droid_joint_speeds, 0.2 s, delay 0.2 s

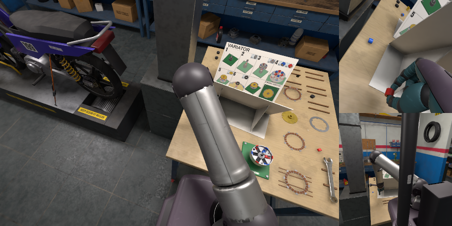R joints -44 65 -26 96 38 -6 10, 584 173 95, 0 0 -100, 98 -20 0, 2, tips 15 34 125, 16 60 126, 6 44 68, -10 41 61, -22 40 55. Torso joints 876. Base. Camera 8 180 907, 50 18 -85, 34 -94 0

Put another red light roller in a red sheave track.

[0.19, -0.25, -0.08, 0.50, 0.10, -0.15, 0.16, 1.00, 0.000, 0.000, 0.000, 0.000, 0.000, 0.000, 0.000, 0.000, 0.000, 0.000, 0.000, 0.000, 0.000, 0.000, 0.000, 0.000, 0.000, 0.000, 0.00]
